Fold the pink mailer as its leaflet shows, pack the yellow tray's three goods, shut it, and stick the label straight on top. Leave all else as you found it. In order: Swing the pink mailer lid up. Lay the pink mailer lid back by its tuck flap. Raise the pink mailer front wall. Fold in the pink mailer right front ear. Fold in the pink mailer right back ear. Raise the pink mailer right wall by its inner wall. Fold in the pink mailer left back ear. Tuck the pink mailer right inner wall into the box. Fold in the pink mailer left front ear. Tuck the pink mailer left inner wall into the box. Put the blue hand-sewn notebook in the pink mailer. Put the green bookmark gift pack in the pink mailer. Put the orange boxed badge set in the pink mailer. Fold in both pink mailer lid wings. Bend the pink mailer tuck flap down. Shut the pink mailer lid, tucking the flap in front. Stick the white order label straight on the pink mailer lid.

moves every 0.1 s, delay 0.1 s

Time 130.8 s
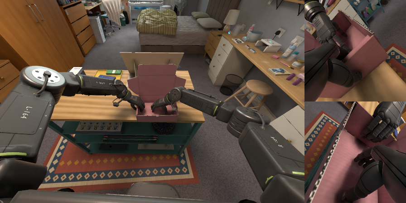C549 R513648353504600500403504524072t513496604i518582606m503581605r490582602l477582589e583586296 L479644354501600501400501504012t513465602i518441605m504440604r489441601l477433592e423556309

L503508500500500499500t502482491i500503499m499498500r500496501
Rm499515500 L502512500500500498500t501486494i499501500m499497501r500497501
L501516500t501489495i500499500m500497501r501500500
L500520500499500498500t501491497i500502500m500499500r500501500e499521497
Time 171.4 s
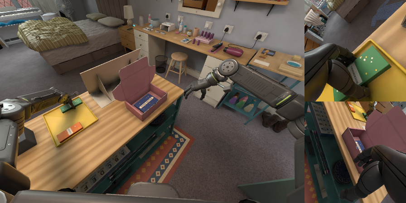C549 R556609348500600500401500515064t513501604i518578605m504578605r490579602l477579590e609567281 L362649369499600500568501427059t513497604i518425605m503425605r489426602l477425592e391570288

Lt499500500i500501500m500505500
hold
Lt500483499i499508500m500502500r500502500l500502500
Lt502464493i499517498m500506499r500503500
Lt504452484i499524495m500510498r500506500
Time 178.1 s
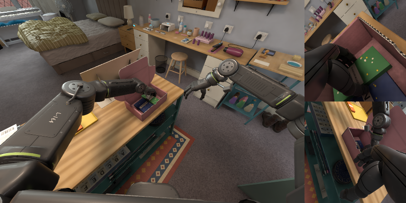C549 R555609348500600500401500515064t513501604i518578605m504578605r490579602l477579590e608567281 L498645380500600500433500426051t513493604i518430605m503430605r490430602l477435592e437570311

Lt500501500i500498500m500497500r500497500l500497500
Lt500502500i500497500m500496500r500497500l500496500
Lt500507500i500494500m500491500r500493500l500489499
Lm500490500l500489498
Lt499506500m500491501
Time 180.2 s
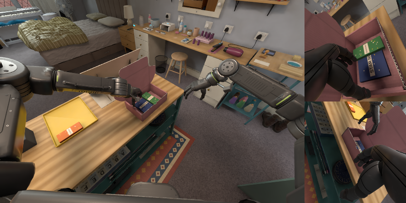C549 R555609348500600500401500515064t513501604i518578605m504578605r490579602l477579590e608567281 L477622352500600501466501406065t513500604i517422605m503422605r490422602l477423591e405546301

L452503450499475500500
L453504460499475500500
L453506471499474500500
L454507481499474501500e485504485
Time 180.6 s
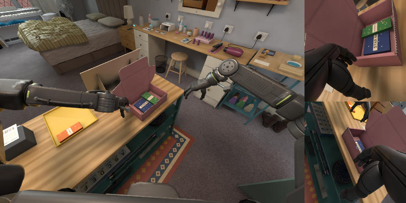C549 R555609348500600500401500515064t513501604i518578605m504578605r490579602l477579590e609567281 L462622336501600501493501400065t513500604i517422605m503422605r490422602l477423591e392548291

L455508488499475501500
L456509492499475501500
L456509494499474501500
L453509494500474500500
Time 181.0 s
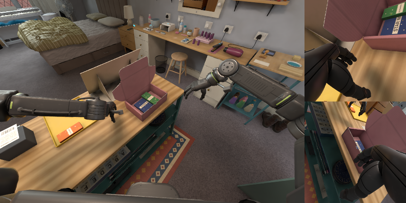C549 R555610348500600500401500515064t513501604i518578605m504578605r490579602l477579590e609567281 L448624331501600500521500402065t513500604i517422605m503422605r490422602l477423591e385550284

L449509494500474500500
L443510492500477500500e486504476
L436511490500480501500
L431511488500484501500
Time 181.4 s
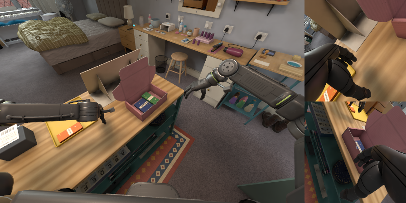C549 R555610348500600500401500515064t513501604i518578605m504578605r490579602l477579590e609567281 L433627329501600500548500412065t513500604i517422605m503422605r490422602l477423591e380553276

L429511487500487501500
L428511486500489500500
L428511486500490500500
L427511487500490500500
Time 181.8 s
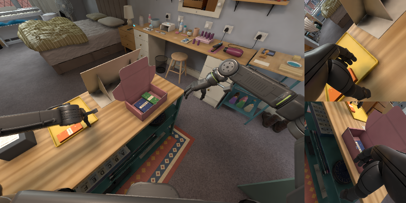C549 R556609348500600500401500515064t513501604i518578605m504578605r490579602l477579590e609567281 L411630326500600500561500421065t513500604i517422605m503422605r490422602l477423591e373556259

L427511487500490501500
L439509489500492501500
L460506493
hold
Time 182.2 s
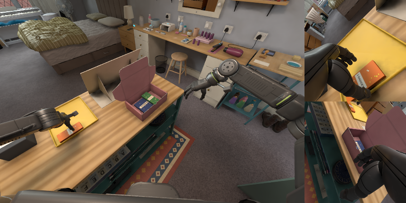C549 R556609348500600500401500515064t513501604i518578605m504578605r490579602l477579590e609567281 L391633322501600500569500427065t513500604i517422605m503422605r490422602l477423591e370558244

L493503499
L498502500500499500500
hold
L499503500
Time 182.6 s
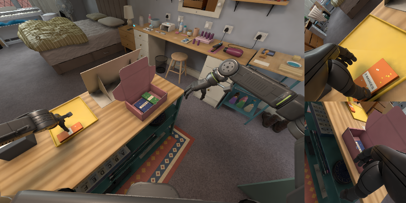C549 R556609348500600500401500515064t513501604i518578605m504578605r490579602l477579590e609567281 L384634321500600500571500430065t513500604i517422605m503422605r490422602l477423591e370558241

L498512500
L498523500
L497529500
L497530500
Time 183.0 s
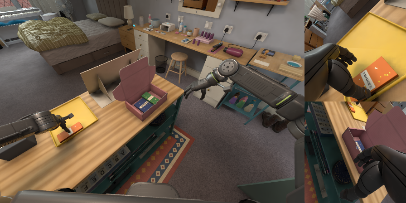C549 R556609348500600500401500515064t513501604i518578605m504578605r490579602l477579590e609567281 L383637321500600500571500430065t513500604i517422605m503422605r490422602l477423591e370558243

L498526500
R499501500 L498521500
L497514501
L495509504
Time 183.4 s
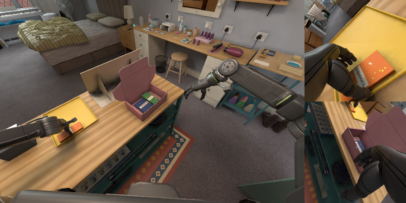C549 R556609348500600500401500515064t513501604i518578605m504578605r490579602l477579590e609567281 L383645320500600500571500430065t513500604i517422605m503422605r490422602l477423591e370559248

L493506506
L491505507
L490506508
L490506509t500497501
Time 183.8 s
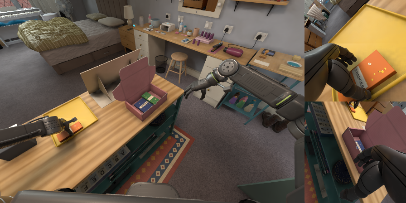C549 R556609348500600500401500515064t513501604i518578605m504578605r490579602l477579590e609567281 L381646322500600500571500430067t512502604i517422605m503422605r490422602l477423591e371559250

L492507506
L496506503
L500505500
L501504498
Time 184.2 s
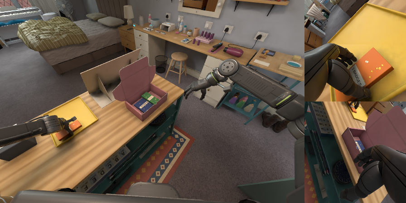C549 R556609348500600500401500515064t513501604i518578605m504578605r490579602l477579590e609567281 L379648324500600500571500430064t513499605i517422605m503422605r490422602l477423591e371559252

Lt500501500
hold
hold
hold
Lm500501500
L500502500
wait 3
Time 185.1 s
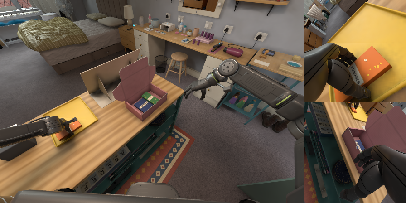C549 R556609348500600500401500515064t513501604i518578605m504578605r490579602l477579590e609567281 L380648323500600500571500430065t513500605i517422605m503422605r490422602l477423591e371559252

Lt500499500i500503500m500503500r500502500l500503501
Lt500494500i500508500m500508500r500508500l500505501
Lt500490500i500510500m500511500r500511500l500505501
Lt500490500i500505500m500505500r500504500l499503500
Lt500503500i501500500m500505500r500504500l499500499
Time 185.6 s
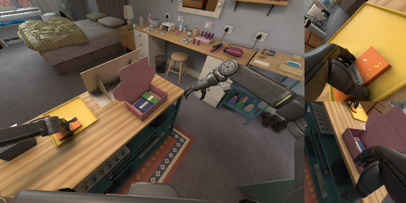C549 R556609348500600500401500515064t513501604i518578605m504578605r490579602l477579590e609567281 L380648323500600500571500430054t513495605i517429605m503428605r490428602l478430593e371559252

Lt501486499i500509499r500504500l499501498
Lt502468494i500518498m500508499
Lt504453485i499524495m500511497r500506499
Lt503456486r500507499
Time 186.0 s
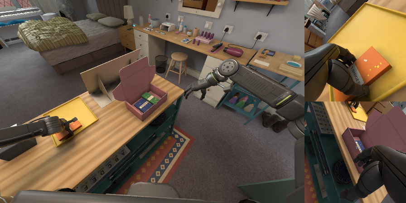C549 R556609348500600500401500515064t513501604i518578605m504578605r490579602l477579590e609567281 L380648323500600500571500430050t513493605i518431605m503431605r489431603l477433592e371559252

Lt503456485i500527494m501515497l500503500
Lt502460488i500524495m501513497r501506499
Lt500467492i500521497m501511498r501505499
L500499500t499476496i500516498m500508499r500503499
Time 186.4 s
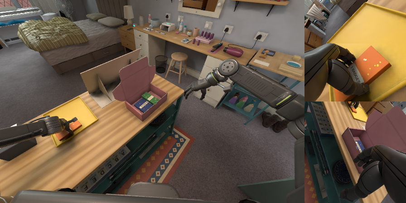C549 R556609348500600500401500515064t513501604i518578605m504578605r490579602l477579590e609567281 L380648323500600500571500430049t514492605i518430605m503431605r489431602l477435592e371559252

L505480502500502500500t498483498i500512499m500506499r500502500
L513461503500504500500t497489499i500508500m500504500
L530456505500506500500t498499500i500503500m500502500r500501500
L547464506500507500500t500494500i500504500
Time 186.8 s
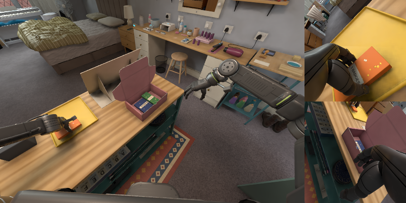C549 R556609348500600500401500515064t513501604i518578605m504578605r490579602l477579590e609567281 L382643324500600500570500429050t512494605i518431605m503431605r489431602l477436592e371558249

L561476507499508500500t502482498i500509499m501505499r500502500
L568485508499509500500t503466493i500517497m501509498r500504500
L571490508499509499500t505453484i499525494m501513497r501506499
L572493507500509499500t504455485
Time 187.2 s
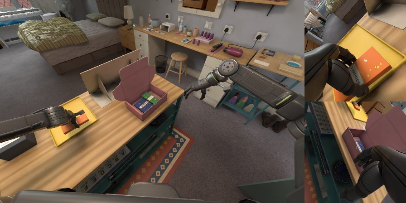C549 R556609348500600500401500515064t513501604i518578605m504578605r490579602l477579590e609567281 L399633326499600500564501423050t513493605i518431605m504431605r489431602l477436592e371557253

L572493507500509499500t503458487i499524495l500501500
L572493506500511499500t501465491i500521496m500512498
L568492506500515499500t500472494i500517497m500509498r500504500
L562492506500520500500t499480497i500513499m500507499r500502500
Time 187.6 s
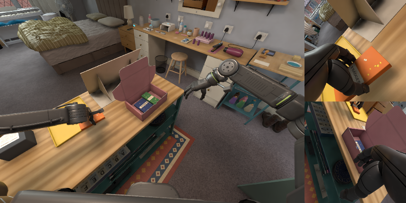C549 R556609348500600500401500515064t513501604i518578605m504578605r490579602l477579590e609567281 L422630328500600500556500417049t514492605i517431605m504431605r490432602l477436592e376558268

L554492506500523500500t499485498i500510499m500505499
L548493505500525499500t499488499i500507499m500504499r500501500
L544494504500526499500t499491500i500506500m500503500e519494527
L542494504500526499500t499486499i500508499m500504499
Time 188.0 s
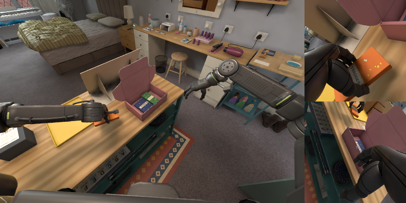C549 R556610348500600500401500515064t513501604i518578605m504578605r490579602l477579590e609567281 L441627330499600500535500406050t513494604i518431605m503431605r490431602l477436592e382558279

L541494506500526499500t501478498i500511499m500506499r500502500
L540494509500526499500t502467493i499517497m500509498r500504500
L539496515500526500500t503461490i499520496m500511498r500505499
L537498522500525500500t503462491
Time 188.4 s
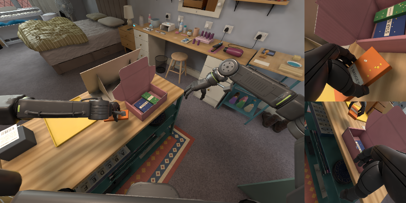C549 R556609348500600500401500515064t513501604i518578605m504578605r490579602l477579590e609567281 L455625332500600500506500400050t512494604i518432605m503431605r490431602l477436592e387556286

L534500529500525499500t503465492i500519497
Re503501496 L532501535500525499500t502469494i500517497m500509498e529492527
L531501539501526499500t501475496i500514498m500507499r501503500e531490527
L531502540501526499500t500480498i500511499m500506499
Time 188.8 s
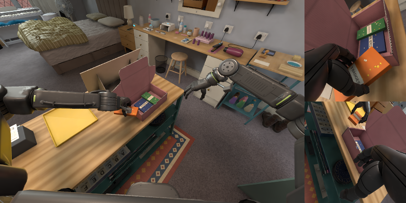C549 R555609348500600500401500515064t513501604i518578605m504578605r490579602l477579590e609567281 L467625340499600499478499402049t513493605i518431605m503432605r489432602l477437592e393554293

L531502541501526499500t500483498i500510499m500505499r500502500
L531502541500526499500t500485499i500509499r500502500
L531502541501525499500t500483498
L529501539501524499500t500477497i499512499m500506499
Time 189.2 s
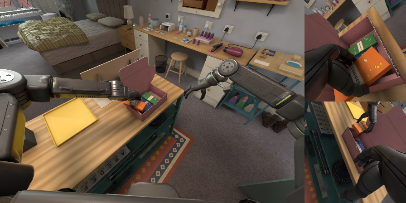C549 R555610348500600500401500515064t513501604i518578605m504578605r490579602l477579590e608567281 L478625353499600499451499413050t513494604i518431605m503431605r490432602l477437592e403552300

L521500529502517499500t501467493i499517497m501509498r500504500
Lt502465492i499518497
L503500507m501510498
L499500502t501468494i500518497
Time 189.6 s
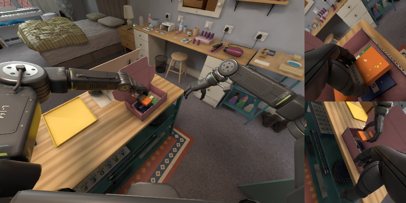C549 R555610348500600500401500515064t513501604i518578605m504578605r490579602l477579590e608567281 L486626363500600499433499426049t513493604i517431605m503431605r489432602l477437592e413551306

Lt501472495i500516498m500509498
Lt500476496i500514498m500507498r500503499
L498509501t500481498i500511499m500506499
L497523503t500483498i500510499m500505499r500502500e513509506
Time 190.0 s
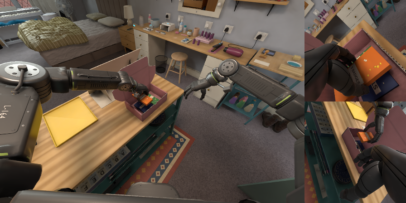C549 R555610348500600500401500515064t513501604i518578605m504578605r490579602l477579590e609567281 L486626364500600500433500426049t513493604i518431605m503431605r489432602l477437592e414551306

L497538503t500484499i500509499
L497549502t500482498i500510499
L498548501t500476497i500513499m500507499
L499540500t501467493i500517497m500509498r501504499
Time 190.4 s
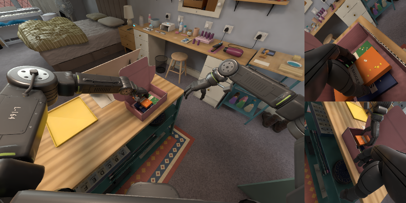C549 R555610348500600500401500515064t513501604i518578605m504578605r490579602l477579590e608567281 L486635365500600500433500426050t513494604i518431605m503431605r489432602l477437592e416556307

L499526500t502465493i499518497m500510498
L499514499t502466493
Lt502468493
Lt502470495i500516498m500508499
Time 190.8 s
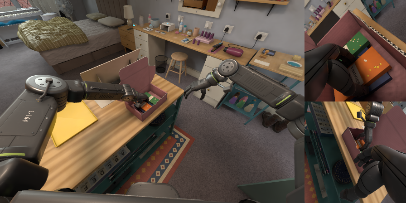C549 R555610348500600500401500515064t513501604i518578605m504578605r490579602l477579590e608567281 L486645365500600500433500426049t512493605i518432605m503432605r490432602l477437592e419563308

Lt501475496i500513498m501507499r500503500
Lt501482498i500510499m501506499r500502500
L499501500500500500500m500505499
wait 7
Lt500482498i500509499
Lt500492500i500504500m500502500r500501500
Lt500501500i500499500m500499500r500499500
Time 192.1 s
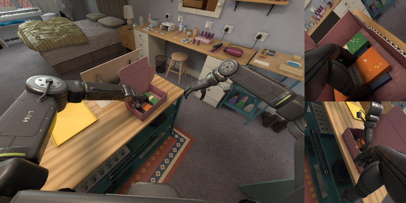C549 R555610348500600500401500515064t513501604i518578605m504578605r490579602l477579590e608567281 L486645365500600501433501426051t513495604i518431605m503431605r490431602l477437592e419563308

Ll500499500
Lt500501500i500498500m500498500r500498500l500498500
Lt500501500i500498500m500497500r500497500l500497500
Lt500503500i500496500m500496500r500496500l500496500
Lt500506500i500491500m500491500r500492500l500491500
Lt500503500i500490500m500490500l500489499
Lt500501500i500493500m500491500
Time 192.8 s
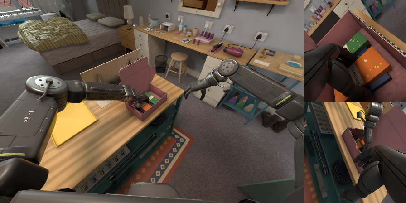C549 R555610348500600500401500515064t513501604i518578605m504578605r490579602l477579590e608567281 L486645365500600501433501426063t513500604i518424605m503425605r490424602l477428592e419563308

Li500499500m501494500
Lt500499500i500502500l500498500
L499500500
L499487499l500498499
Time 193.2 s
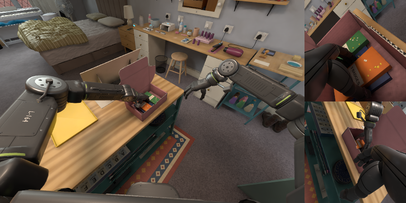C549 R555610348500600500401500515064t513501604i518578605m504578605r490579602l477579590e608567281 L486645365500600501433501426068t513500604i518421605m504418605r490422602l477422591e419563308

L499466499m500501500
L498446497500502500500m500503500l500498499
Re503501496 L496436494502505500500m500504500e487460495
R502499498503497501500 L491441491505510500500
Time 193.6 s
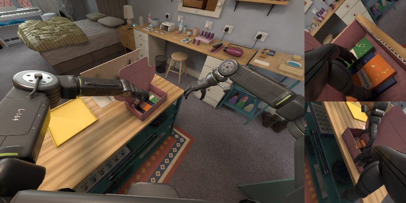C549 R555610348500600500401500515064t513501604i518578605m504578605r490579602l477579590e608567281 L486634365500600501432501426067t513500604i518421605m504420605r490422602l477423591e416558307

R507497498507492504500 L485454487508515500500
R512495498511488506500 L481468485511519499500
R515494498513486508500 L479478484512521499500
R516495498513485508500 L478483483512522499500
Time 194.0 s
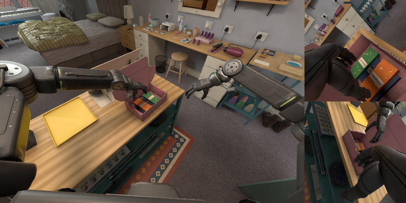C549 R558608348495600508400495507064t513501604i518578605m504578605r490579602l477579590e610568279 L482619361501599510421508439066t513500604i518421605m504422605r490422602l477423591e407549303

R517495498513484508500 L477485483513522499500
R516495498513484508500 L477486484513522499500
R516495498514484508500 L476486484513522499500
R516495498514485508500e507501490 L477486484513522499500
